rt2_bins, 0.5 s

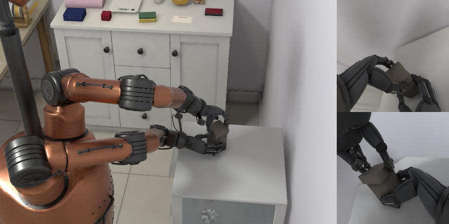R 529 296 43, 74 62 -26, 64 -77 0, 45, tips 12 9 104, 17 67 106, 3 67 106, -11 67 102. L 536 299 100, 20 -3 -98, -77 -62 -14, 54, tips 13 -6 105, 20 -73 106, 6 -72 105, -9 -36 47. Camera 556 -1124 1336, -11 77 -63, 99 12 -2

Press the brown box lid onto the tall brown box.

0 128 128 128 128 128 128 158 128 128 128 128 128 128 128 128 128 128 128 128 128 127 119 122 129 128 133 128 128 128 128 128 128 128 128 128 128 128 128
